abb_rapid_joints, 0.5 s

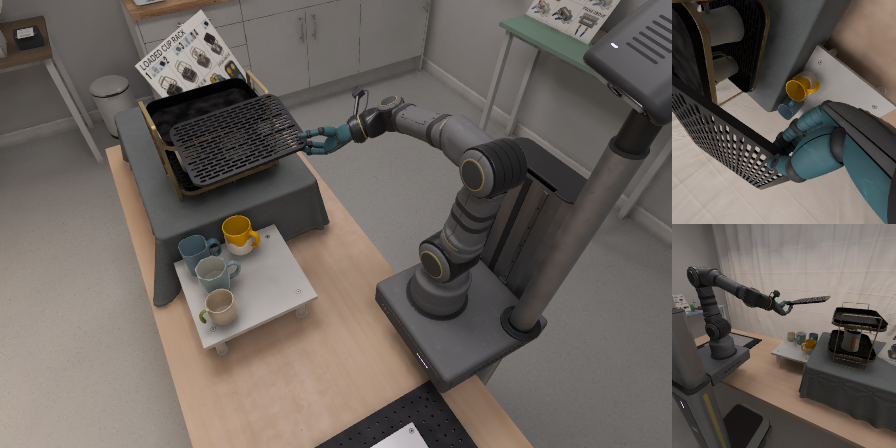R joints 83 -14 -9 123 72 65 70, 236 -357 494, 93 -26 25, 20 -20 -96, 4, tips 12 30 104, 18 46 105, 5 47 105. Torso joints 585. Base. Camera 543 399 1095, -31 -60 -74, -88 47 -1
MoveAbsJ [83.2,-14.1,-8.8,123.4,71.8,65.1,69.7], vmax, fine, tool0;
g_MoveTo 3.8;
Set_thumb [11.6,30.4,104.2];
Set_index [17.8,46.2,104.8];
Set_middle [5.3,47.3,105.2];
Set_torso [585.1];
Set_base [0.0,0.0,0.0];

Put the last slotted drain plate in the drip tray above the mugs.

MoveAbsJ [83.0,-8.8,-9.2,118.3,71.4,67.5,74.2], vmax, fine, tool0;
g_MoveTo 0.0;
Set_thumb [18.0,66.3,82.3];
Set_index [15.9,25.2,93.2];
Set_middle [4.3,31.3,96.2];
